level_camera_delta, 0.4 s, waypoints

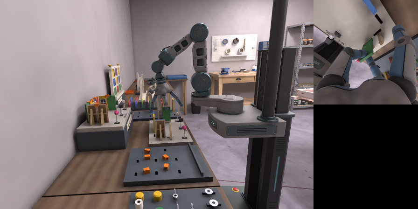R 46 297 1089, 16 99 3, -3 -3 100, 1, tips 0 -9 156, 97 0 156, 0 11 157, -98 0 156. Base. Camera 402, -1 24 97, 100 5 0

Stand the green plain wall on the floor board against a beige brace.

R500511500500500500499t500525482i500500500m500461467r500500500 B500500500
